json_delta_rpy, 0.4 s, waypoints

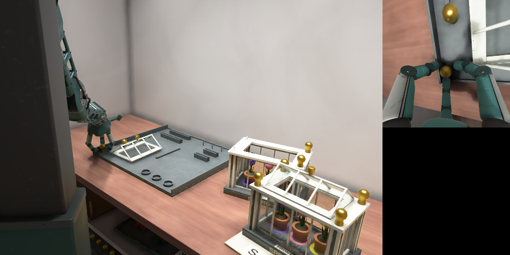R 613 -24 35, 34 3 -94, -94 -6 -34, 36, tips 0 -26 153, 23 13 152, -23 13 153. Base. Camera -649 -270 573, 94 -10 -34, -10 -100 2

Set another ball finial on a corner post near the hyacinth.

{"arm": {"position": {"x": 0.0, "y": 0.2, "z": 0.0}, "grip": 0.16, "thumb": {"thumb_x": 0.0, "thumb_y": 8.5, "thumb_z": -0.3}, "index": {"index_x": -5.4, "index_y": -3.3, "index_z": 0.0}, "middle": {"middle_x": 6.5, "middle_y": -3.9, "middle_z": 0.1}}}
